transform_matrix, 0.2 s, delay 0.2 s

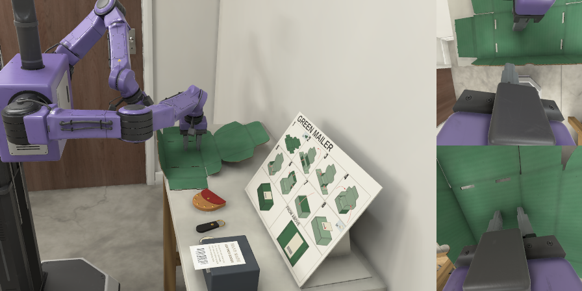R 552 36 897, 0 21 -98, 100 1 1, 35. L 413 55 972, 48 9 -87, -19 -96 -21, 0. Base. Camera 383 -1321 1606, 17 87 -46, 98 -17 6
right matrix: -0.010 1.000 0.004 0.552 0.978 0.009 0.207 0.036 0.207 0.006 -0.978 0.897; gripper: 0.035
left matrix: 0.854 -0.193 0.483 0.413 -0.267 -0.959 0.089 0.055 0.446 -0.205 -0.871 0.972; gripper: 0.000
base: 0.000 0.000 0.000

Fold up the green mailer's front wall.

right matrix: 0.088 0.996 0.028 0.546 0.975 -0.092 0.204 0.038 0.206 0.009 -0.978 0.911; gripper: 0.037
left matrix: 0.923 0.000 0.384 0.443 0.020 -0.999 -0.049 0.086 0.384 0.053 -0.922 0.976
